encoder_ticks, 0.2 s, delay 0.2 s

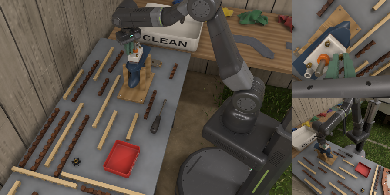R joints -16 41 64 0 74 -148, 638 99 269, 1 0 -100, 27 96 0, 9. Torso joints 439. Base. Camera -104 866 1115, 43 -52 -74, -77 -64 0
1863,2516,2779,2044,2894,364,9,439,0,0,2048

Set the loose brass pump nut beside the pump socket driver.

1865,2507,2759,2051,2925,373,0,439,0,0,2048
